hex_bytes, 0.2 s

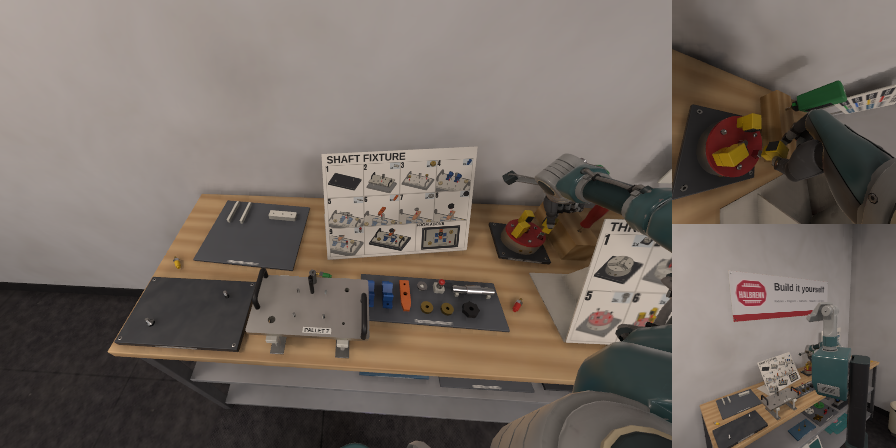R 584 536 506, 28 94 -21, 67 -3 74, 6, tips 17 32 124, 17 61 126, 6 45 62, -10 43 56, -22 42 51. Base. Head -20 47. Camera 662, 0 73 68, 100 0 0

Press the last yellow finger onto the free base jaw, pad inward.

80C7FC82E800800800FFF800800800800800800800800800800800800800800800800800800800800
